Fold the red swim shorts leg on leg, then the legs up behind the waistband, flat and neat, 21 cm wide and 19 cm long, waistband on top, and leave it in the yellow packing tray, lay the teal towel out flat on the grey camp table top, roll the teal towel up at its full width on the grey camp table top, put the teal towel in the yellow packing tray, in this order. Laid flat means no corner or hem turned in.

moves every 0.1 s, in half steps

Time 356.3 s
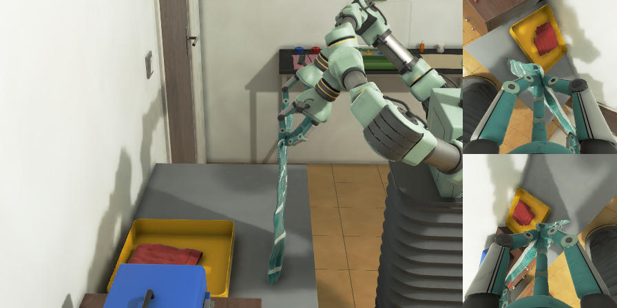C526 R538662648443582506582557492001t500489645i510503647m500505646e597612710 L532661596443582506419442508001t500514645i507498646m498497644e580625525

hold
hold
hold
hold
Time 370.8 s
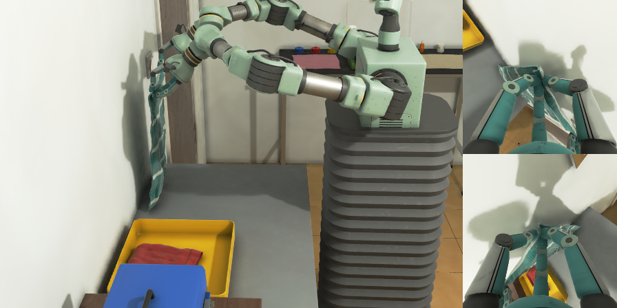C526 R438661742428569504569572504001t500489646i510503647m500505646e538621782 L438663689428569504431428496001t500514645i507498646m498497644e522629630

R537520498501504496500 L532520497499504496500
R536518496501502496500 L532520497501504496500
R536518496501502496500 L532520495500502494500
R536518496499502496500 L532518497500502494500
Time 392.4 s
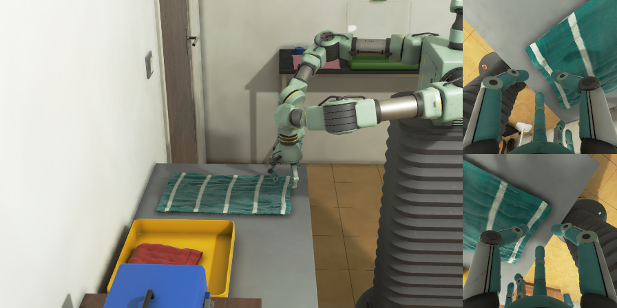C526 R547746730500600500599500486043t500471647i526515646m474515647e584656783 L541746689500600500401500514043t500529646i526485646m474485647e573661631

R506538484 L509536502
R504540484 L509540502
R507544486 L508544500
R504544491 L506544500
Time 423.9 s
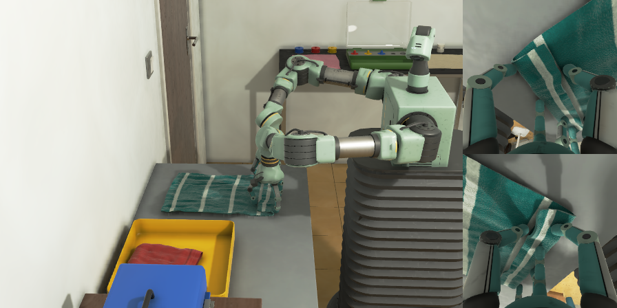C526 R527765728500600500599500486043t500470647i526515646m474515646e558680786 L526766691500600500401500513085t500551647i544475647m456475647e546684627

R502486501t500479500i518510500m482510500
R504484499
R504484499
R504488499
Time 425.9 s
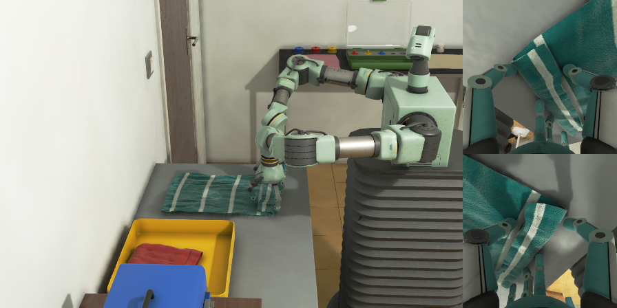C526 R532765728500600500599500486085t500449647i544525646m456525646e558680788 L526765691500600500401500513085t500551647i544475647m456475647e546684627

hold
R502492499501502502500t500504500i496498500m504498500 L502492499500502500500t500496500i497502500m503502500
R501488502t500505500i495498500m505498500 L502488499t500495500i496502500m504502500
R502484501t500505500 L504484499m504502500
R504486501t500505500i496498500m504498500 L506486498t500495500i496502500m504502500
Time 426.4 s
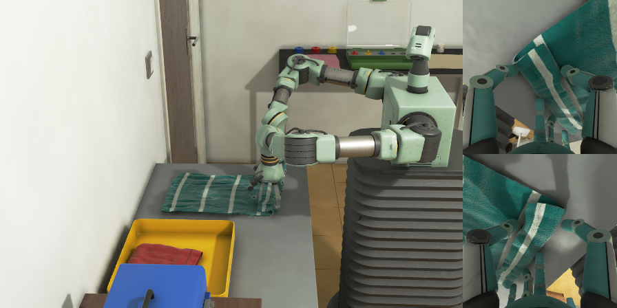C526 R532765728500600500599500486078t500453647i541524646m459524646e559679788 L526764691500600500401500514079t500547647i542476647m459476647e546683627

R506490498t500505500i496497500m504497500 L506490498t500495500i496502500m504503500
Ri496497500m504497500 L506494498i496503500m504503500
R504500499t500512498i485491497m515491497 L504500499t500496499i495503499m505503499
R504506501t500504500i496498500m504498500 L504506499t500490498i488507497m512507497
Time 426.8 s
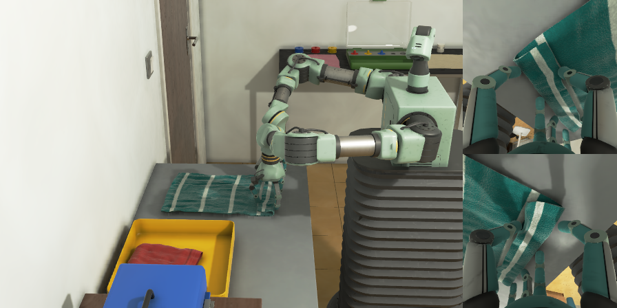C526 R532763728500600500599500485063t500460647i534520646m466520646e559679788 L527763691500600500401500514068t500542647i537479647m463479647e546683627

R504508501t500499500i502501501m498501501 L504510501t500499500i499500500m501500500
R504510501 L504510501
Lt500505501i505497501
L502500499
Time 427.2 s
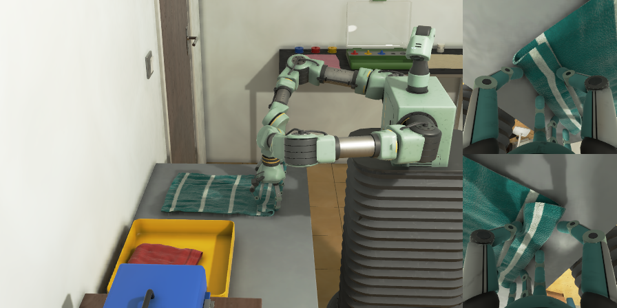C526 R532765728500600500599500485065t500459646i535520647m465520647e559680788 L527765691500600500401500514064t500540647i535480647m465480647e546684627

hold
hold
Rt500504500i496498500m504498500 Lt500496500i496502500m504502500
R504496499500498500500t500512500i489494500m511494500 L504498499502500499500t500488500i490506500m510506500
R506496498 Li490506500
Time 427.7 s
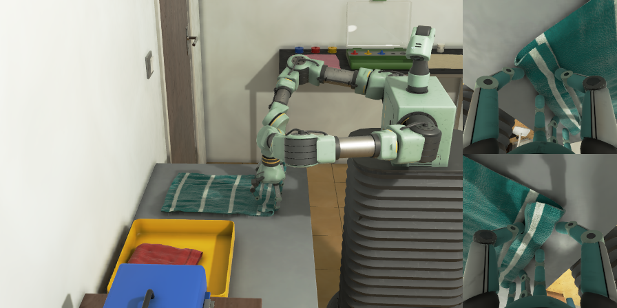C526 R533765728500600500599500486053t500466647i530518647m470517647e559680788 L527765691500600500401500514053t500534647i530482647m470483647e546684627

Rt500511497i485491495m515491495 L506498500t500494499i492505498m508505498
R506498498t500522491i472484485m528484485 L506498500t500482493i478513490m523513490
R506498500t500525489i470483482m530483482 L508498500t500474488i468518482m532518481
R508498500t500515495i483490492m517490492 Lt500480492i477513488m524514487
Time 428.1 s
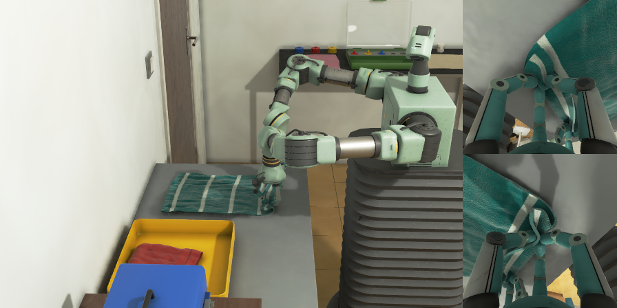C526 R533765728500600500599500486001t500487639i505504636m495503636e559680788 L528765691500600500401500514007t500515640i508495638m492494638e546684626

Rt500503501i499498502m501499503 L506496500t500493498i492504498m508505497
Rt500499503i504501505m496502506 Lt500498502i500500503m500502503
Rt500499502i504502504m496503505 L504496501t500501503i503498504m497500504
Rt500501502i501501504m498501504 Li503498503m497500503
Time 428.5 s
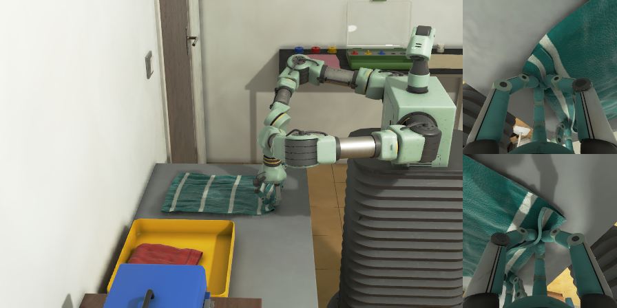C526 R534765728500600500599500486007t500486643i509505641m491505642e559680788 L528765691500600500401500514010t500516644i510494642m491493642e546684626

Rt500502502m499500503 Lt500500501i503498503m497500502
R504498499t500501502i501501503m499500503 Lt500500501m497500502
Rm499501502 Lt500501501i503498502m497499502
Lt500501501i503498502m497499502
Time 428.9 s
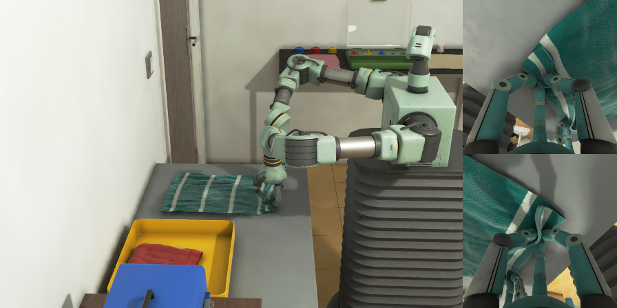C526 R534765728500600500599500486008t500486646i510506645m490506645e559680788 L528765691500600500401500514016t500517645i514492645m487492645e546684626

Ri501501501m499501501
Rt500499500 Lt500501501i502499501m498499501
Ri501501501
hold
R500496500t500497501i503502501m497502501 L502498499t500504501i504498501m496498501
R498494501t500491501i509505501m491505501 L502498499498498501500t500513501i512493501m488493501
R496494501t500486501i514508501m486508501 Lt500521501i518490501m481489501
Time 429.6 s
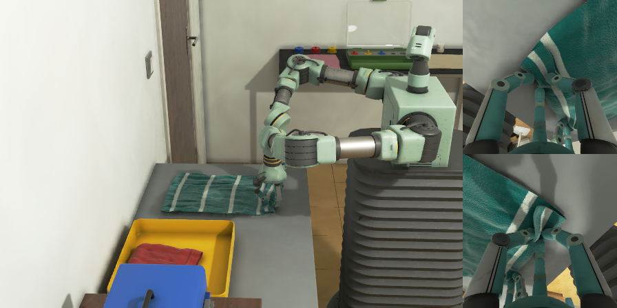C526 R534765728500600500599500486012t500484646i512507646m488507646e559680788 L528765691500600500401500514022t500520646i517490646m484490646e546684626

R494494502t500487500i513507500m487508500 L500498500t500520500i517490500m482490500
R494494502499500498500t500492500i509505500m491505500 Lt500516499
R492494502 L500498500t500510499
R492494500 L500498500t500507499
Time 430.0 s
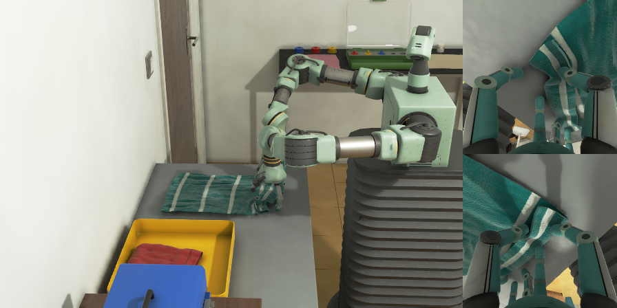C526 R532764728501600500599499486043t500470647i526515646m475515646e559679788 L528765691500600500401500513067t500543646i535480646m465480646e546684627

R490496501 Lt500500501
R490498501 L500498500t500497500
R490500501 L500498500t500496500
R490500501 L500498500t500497500
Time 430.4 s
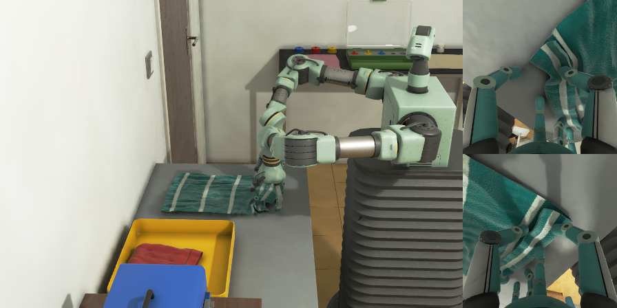C526 R530764728501600500599499486044t500470647i526515646m474515646e558680787 L527765691500600500401500513067t500543646i536479646m464479646e546684627

R490500501 L500498500
R490498503
R490498503 L500496500
R494498502
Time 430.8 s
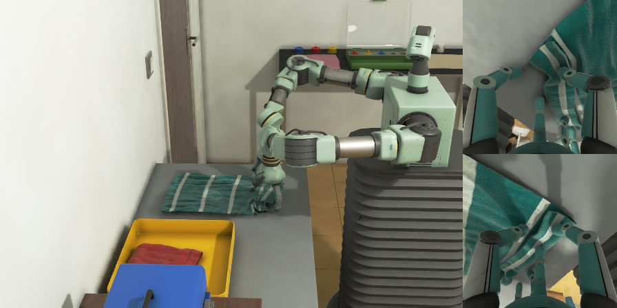C526 R528765728501600500599499486044t500470647i526515646m474515646e558680787 L527765691500600500401500514066t500541646i536479646m464479646e546684627

hold
hold
L504498499
L508498498
L516498498
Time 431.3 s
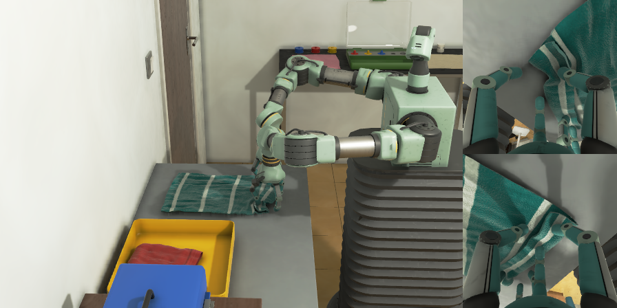C526 R527765728501600500599499486044t500470647i526515646m474515646e558680786 L527765691500600500401500513066t500541646i536479646m464479646e546684627

L522498498
L525498500
L524498498
L520498499500502500500
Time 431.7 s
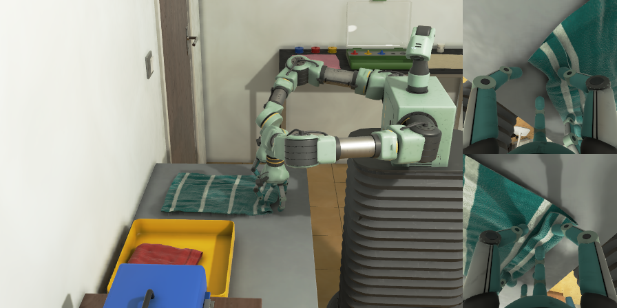C526 R527765728501600500599499486044t500470647i526515646m474515646e558680786 L531765691500600500401500513066t500541646i536479646m464479646e546684626

L516498498
hold
hold
hold
R502492499 L502492501
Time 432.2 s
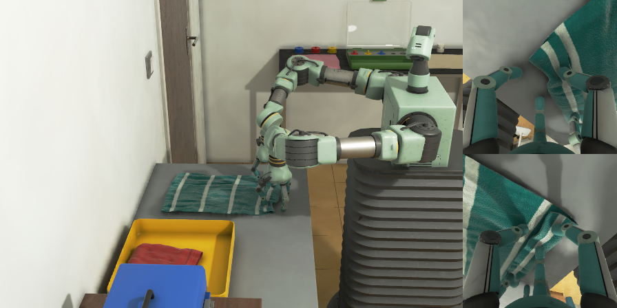C526 R527765728501600500599499486044t500470647i526515646m474515646e558680786 L532765691500600500401500514066t500541646i536479646m464479646e546684625

R502486499 L504486501
R502478499501500502500 L504476501502500499500
R504472501 L504470501
R506468500 L502464501
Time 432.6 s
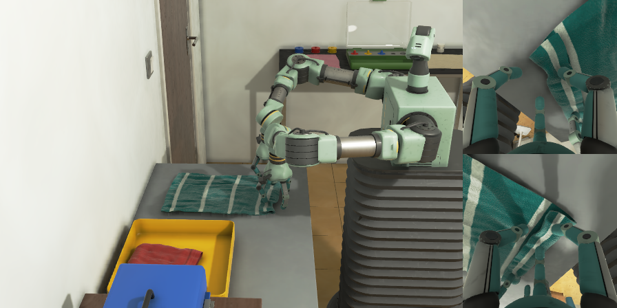C526 R527762728500600500599500486044t500470647i526515646m474515646e558678787 L533762691500600500401500514066t500541646i536479646m464479646e547682625

R510466499 L502464501
R516466500 L500464500
R523466500 L498466499
R529468498 L496468499
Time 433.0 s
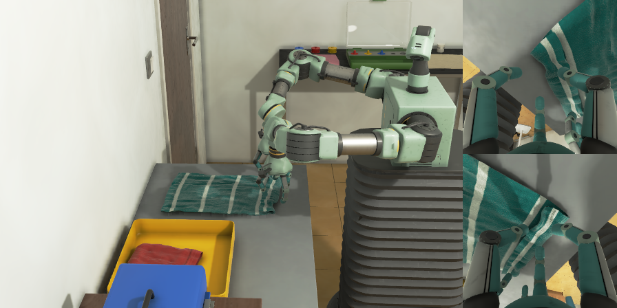C526 R530757728500600500599500486044t500470647i526515646m474515646e559674788 L533756691500600501401500514066t500541646i536479646m464479646e547679624

R529472498e508476508 L494472500
R527478499 L496478499
R521484501 L496484499
R512490499
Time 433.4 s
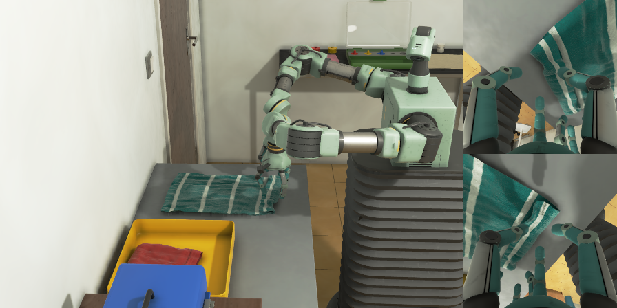C526 R534753728500600500599500486044t500470647i526515646m474515646e561671789 L531753691500600501401500514066t500541646i536479646m464479646e548676624

hold
hold
hold
R507500502499502504500t500501500i499500500 L501502498501500504500t500492500i493504500m507504500
R511506503500502508500 L503506495502502508500t500488500i490506500m510506500
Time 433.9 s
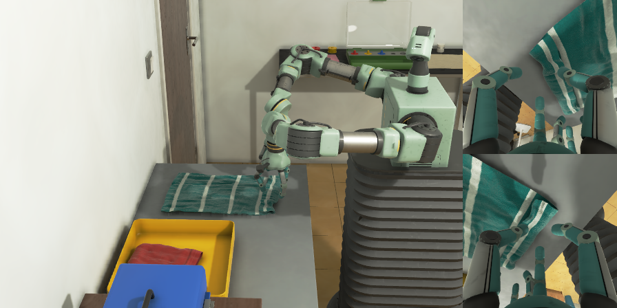C526 R534752728500600500599500486044t500470647i526515646m474515646e561670789 L531752691500600501401500514066t500541646i536479646m464479646e548676624

R517512508501504512500 L502512491501502512500t500497500i496502500m504502500
R521518509502504516500 L501518489502504516500t500488497i484509495m516509495
R522524511503506520500 L501524487501504520500t500499500i499501500m502501500
R521530509504506522500 L501528489502506522500t500488497i487508496m513508496
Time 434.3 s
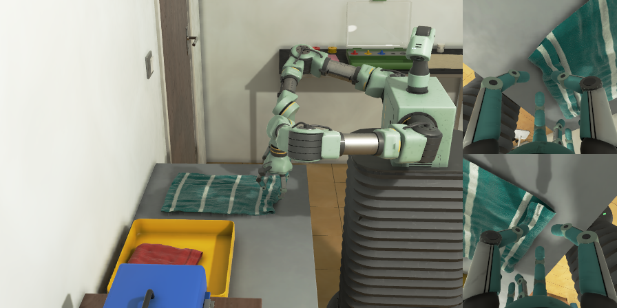C526 R537755730490600501598510484043t500471647i525515646m474515646e562671792 L530756689491600502402491516037t500528645i522487644m478487644e548678621

R517532508503506520500 L502530491502506522500t500501501i503498502m497498502
R511532503503506518500 L501532496503504518500t500494499i492504498m507504498
R505530503 L501532498503502512500t500505502i506497503m494497503
R502528499 L502530499
